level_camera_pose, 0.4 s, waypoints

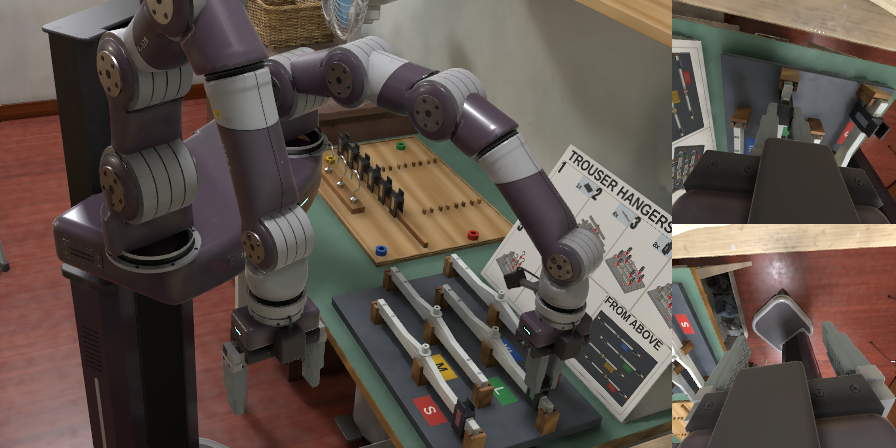R -36 720 759, 0 100 0, -86 0 -52, 94. L 355 840 925, 0 100 0, -92 0 -40, 18. Base. Camera 931, 3 53 85, 100 -6 0
R491680440500600500414500448094 L589710481500600500408500460018 B500500500

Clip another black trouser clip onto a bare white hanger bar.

L589714481500600500408500460000
